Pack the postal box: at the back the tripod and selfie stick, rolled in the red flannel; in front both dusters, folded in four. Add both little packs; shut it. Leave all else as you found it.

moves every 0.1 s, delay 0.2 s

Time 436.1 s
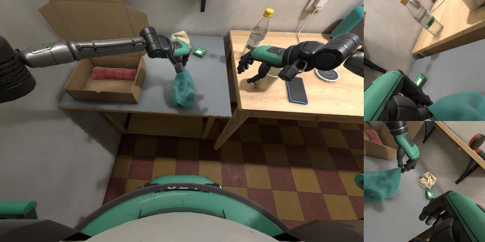C563 R559591341488598517444479580030t515524624i521569625m504569625r487570622l472572610e627542245 L503608373500596528423517438000t513460625i522450626m504449626r487453621l472451609e419542296 E500555

L497508509501507502500
L497508509501507502500
L498508509501507502500
L497509509502507502500
L497509509502507502500
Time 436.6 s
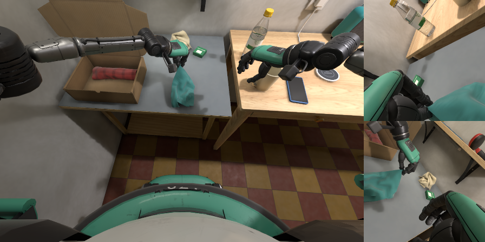C563 R559590341488598517444479580030t515524624i521569625m504569625r487570622l472572610e627542245 L501613378500595530415516450000t513460625i522450626m504449626r487453621l472451609e423541298 E500555

L497509509502508503500
L497509509502508503500
L498509509503508503500
L497509509503508504500
L498509509502508504500
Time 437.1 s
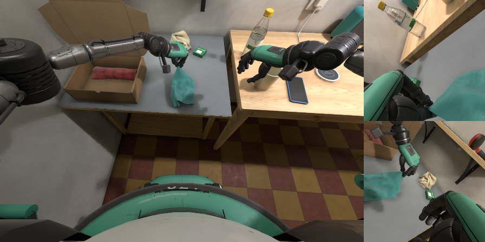C563 R559590341488598517444479580030t515524624i521569625m504569625r487570622l472572610e627542245 L500618383500595533408513462000t513460625i522450626m504449626r487453621l472451609e428547298 E500555

L497509509502508503500
L497509509502508503500
L497509508502507503500
L499506504
Li497518492
